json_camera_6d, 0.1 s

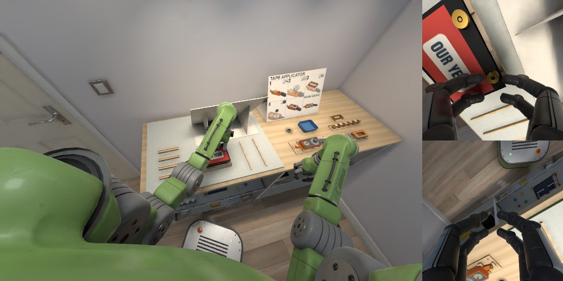R 436 169 680, 0 58 81, -94 -28 20, 15, tips 19 -15 146, 18 16 147, -18 15 147, -18 -16 146. L 64 29 795, 0 58 81, 25 -79 56, 28, tips 18 22 131, 18 -21 131, -18 -21 130, -18 21 130. Base. Head 16 54. Camera 745, 0 -58 -81
{"right": {"position": [0.436, 0.169, 0.680], "rotation": [-0.339, 0.764, -0.549, -0.941, -0.277, 0.196], "gripper": 0.015, "thumb": [0.019, -0.015, 0.146], "index": [0.018, 0.016, 0.147], "middle": [-0.018, 0.015, 0.147], "ring": [-0.018, -0.016, 0.146]}, "left": {"position": [0.064, 0.029, 0.795], "rotation": [-0.968, -0.202, 0.150, 0.252, -0.786, 0.564], "gripper": 0.028, "thumb": [0.018, 0.022, 0.131], "index": [0.018, -0.021, 0.131], "middle": [-0.018, -0.021, 0.130], "ring": [-0.018, 0.021, 0.130]}, "base": [0.000, 0.000, 0.000], "head": [0.285, 0.950]}

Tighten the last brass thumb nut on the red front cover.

{"right": {"position": [0.435, 0.169, 0.680], "rotation": [-0.339, 0.764, -0.549, -0.941, -0.276, 0.197], "gripper": 0.015, "thumb": [0.019, -0.015, 0.146], "index": [0.018, 0.015, 0.146], "middle": [-0.018, 0.015, 0.146], "ring": [-0.018, -0.016, 0.146]}, "left": {"position": [0.064, 0.022, 0.800], "rotation": [-0.966, 0.212, -0.146, -0.257, -0.784, 0.564], "gripper": 0.028, "thumb": [0.018, 0.022, 0.131], "index": [0.018, -0.022, 0.131], "middle": [-0.018, -0.021, 0.130], "ring": [-0.018, 0.021, 0.130]}, "base": [0.000, 0.000, 0.000], "head": [0.284, 0.950]}
